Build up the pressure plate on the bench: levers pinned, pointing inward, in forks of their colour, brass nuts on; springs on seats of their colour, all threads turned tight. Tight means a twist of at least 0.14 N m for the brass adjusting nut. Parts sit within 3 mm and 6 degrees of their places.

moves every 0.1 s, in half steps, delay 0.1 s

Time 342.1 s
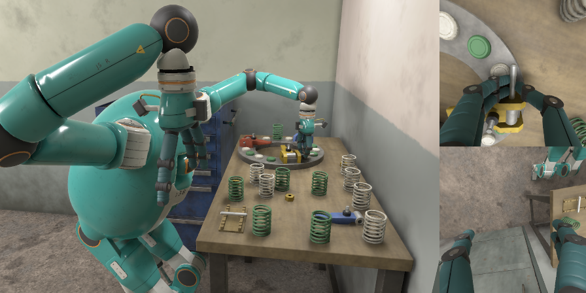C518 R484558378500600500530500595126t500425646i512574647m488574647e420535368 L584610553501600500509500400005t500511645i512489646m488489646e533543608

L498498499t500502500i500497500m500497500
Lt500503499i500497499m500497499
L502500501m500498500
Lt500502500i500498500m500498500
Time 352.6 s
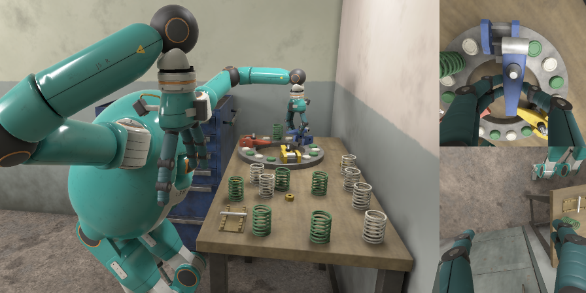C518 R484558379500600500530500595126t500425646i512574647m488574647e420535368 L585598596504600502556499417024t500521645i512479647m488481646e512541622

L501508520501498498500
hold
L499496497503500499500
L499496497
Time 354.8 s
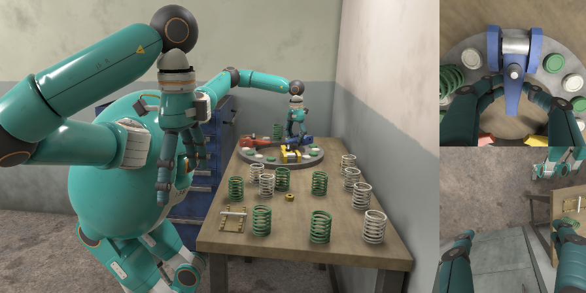C518 R484558378500600500530500595126t500425646i512574647m488574647e420535368 L586610604505600504558501419028t500524645i512478647m488480646e512542622

L500490500t500503500i500496500m500496500
L500476500t500505500i500495500m500494500
L497458497
L485438471500504500500t500502500
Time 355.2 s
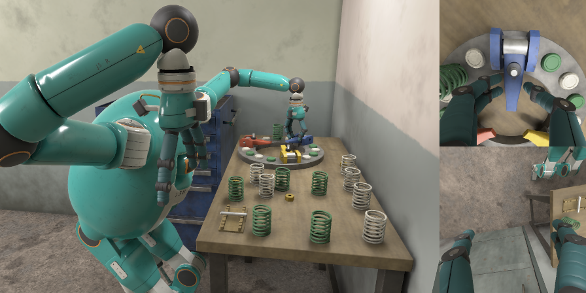C518 R484558378500600500530500595126t500425646i512574647m488574647e420535368 L586606604505600504558501419036t500528645i512473647m488475646e512542622

L471428442499510502500
L457444415499514502500
L447468397499514502500i500500499
L442486388499516502500
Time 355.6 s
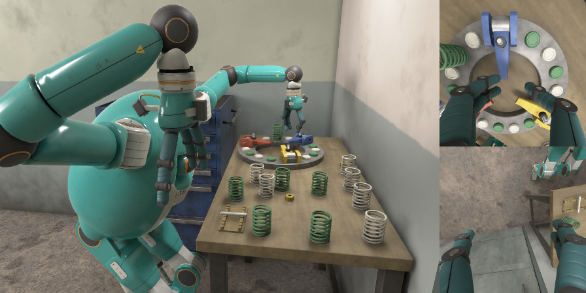C518 R484558378500600500530500595126t500425646i512574647m488574647e420535368 L579594590505600504552501414040t500529645i512472647m488472647e510540623

L443496385497516501500
L443502385497516501500
L442502386497516503500
L442502386499518504500e548492469
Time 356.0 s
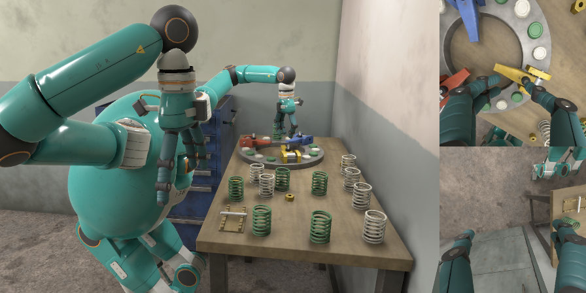C518 R484558378500600500530500595126t500425646i512574647m488574647e420535368 L566593565505600503541500409039t500529645i512472646m488472647e514540621

L442502386499518502500e556484459
L443500385497518501500e562482449
L442504386497518503500
L442504386499518504500
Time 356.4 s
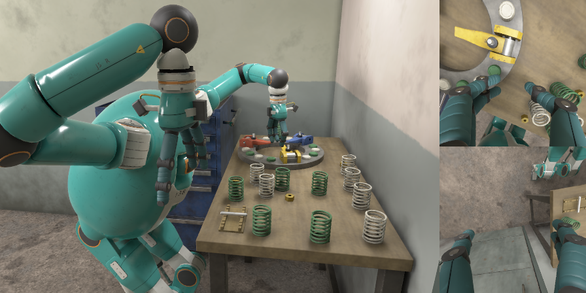C518 R484558378500600500530500595126t500425646i512574647m488574647e420535368 L554593541504600502529500404039t500529645i512472646m488472647e526537612

L442502386499518502500
L442502386497518501500
L442502386497518503500e559478388
L442502386499518504500e552478379
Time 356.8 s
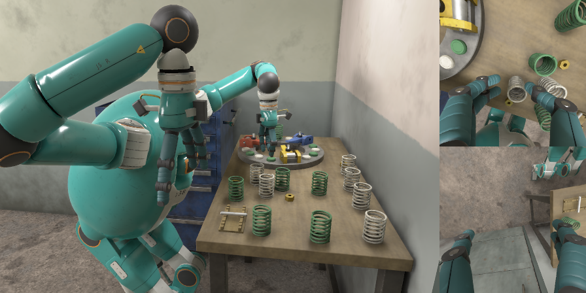C518 R484558378500600500530500595126t500425646i512574647m488574647e420535368 L541594516503600501515501401039t500529645i512472646m488472647e542534593

L442502386499518502500e542482371
L442502386497518501500e530486368
L442502386497518501500e518488368
L442502386497516501500
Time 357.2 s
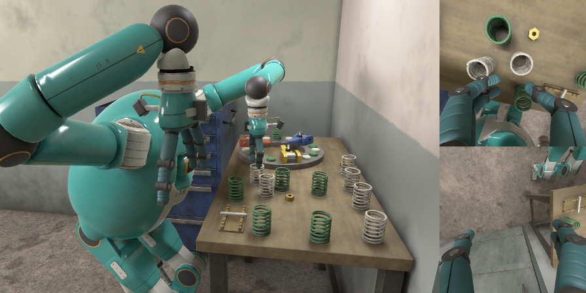C518 R484558378500600500530500595126t500425646i512574647m488574647e420535368 L529594491502600501502501400039t500529645i512472646m488472647e551530565

L442506388499516502500
L442512388499516502500
L445524392497516501500e477512378
L453542408497514501500e476518399
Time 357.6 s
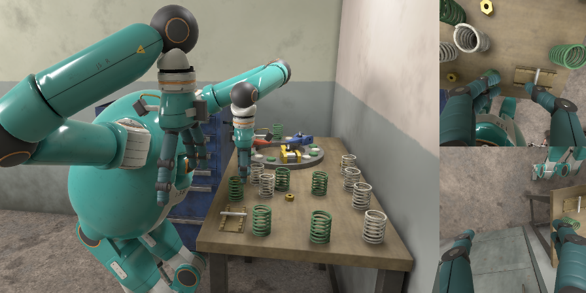C518 R484558378500600500530500595126t500425646i512574647m488574647e420535368 L518596470501600501491501400039t500529645i512472646m488472647e551530535

L465558429497510501500
L479556458499508502500
L491542484
L497524497498502499500
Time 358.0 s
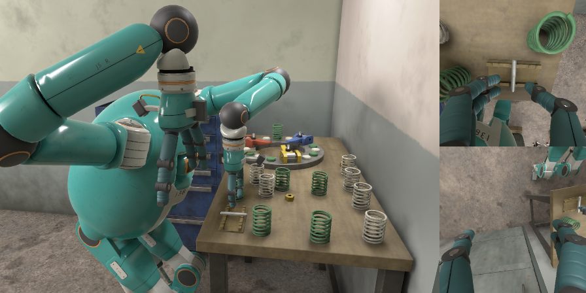C518 R484558378500600500530500595126t500425646i512574647m488574647e420535368 L509607453500600501482501402039t500529645i512472646m488472646e547535517

hold
hold
hold
L502506501t500492500i500508500m500508500
L502512501t500489500i500511500m500511500
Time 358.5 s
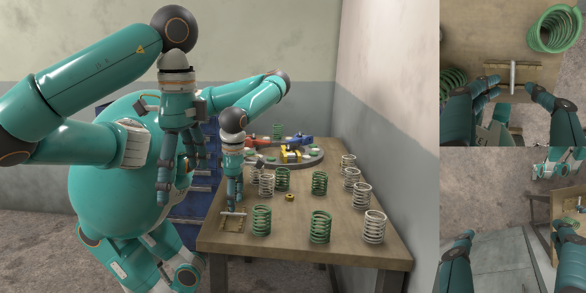C518 R484558378500600500530500595126t500425646i512574647m488574647e420535368 L509609453501600500482500402039t500529645i512472646m488472646e547537516

L500514500i500511500
L500514500t500492498i500506499m500506499
L500516500t500498500i500502500m500503500
L499516502t500493497i500505498m500506498
